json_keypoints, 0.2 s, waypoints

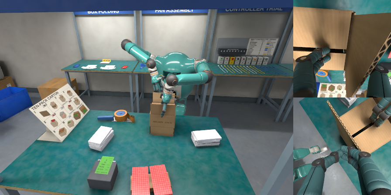R 448 -10 243, 11 37 -92, 96 -28 0, 0, tips 0 -5 144, 12 3 146, -12 4 146. L 628 60 199, 5 -20 -98, 97 25 0, 59, tips 0 38 145, 12 -38 147, -12 -37 147. Base. Camera 1474 288 765, -82 -33 -46, -37 93 -1
{"right": {"points": [434.9, -54.4, 353.4, 438.7, -6.7, 242.9, 457.9, -12.4, 242.9], "thumb": [0.0, -4.8, 144.3], "index": [11.5, 3.1, 145.8], "middle": [-11.5, 3.8, 145.9]}, "left": {"points": [621.4, 83.8, 316.0, 665.8, 69.7, 198.6, 589.5, 50.0, 198.5], "thumb": [0.0, 38.4, 145.3], "index": [11.5, -37.7, 146.5], "middle": [-11.5, -37.4, 146.9]}, "base": [0.0, 0.0, 0.000]}

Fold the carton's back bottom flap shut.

{"right": {"points": [459.0, -54.0, 354.2, 465.3, -1.2, 246.1, 484.3, -7.2, 246.1], "thumb": [0.0, -4.2, 144.4], "index": [11.5, 3.1, 146.3], "middle": [-11.5, 3.0, 145.7]}, "left": {"points": [621.2, 83.1, 314.0, 665.9, 69.2, 196.6, 589.4, 49.4, 196.4], "index": [11.5, -39.0, 146.8], "middle": [-11.5, -37.2, 146.5]}, "base": [0.1, 0.1, 0.000]}
